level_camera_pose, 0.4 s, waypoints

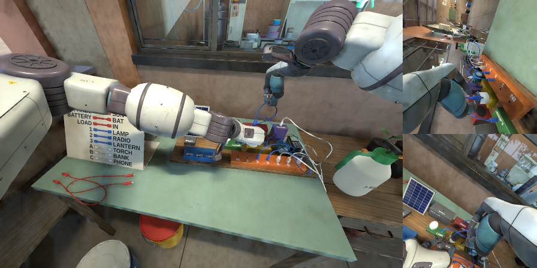R 241 265 473, 0 100 0, 14 0 99, 0, tips 24 49 134, 28 65 136, 9 56 79. L 207 436 471, 21 68 70, -98 11 19, 12, tips 22 -35 153, 23 -81 155, 8 -54 93. Base. Camera 586, 0 66 75, 100 0 0
R560566368500600500514500599000t500500500i500500500m500500500 L552609368521568570402511519012t500500500i500500500m500500500 B500500500

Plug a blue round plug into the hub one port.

R560566368500600500514500599001t501505497i501495497m500499501 L552609368521568570402511519007t500496500i501505500
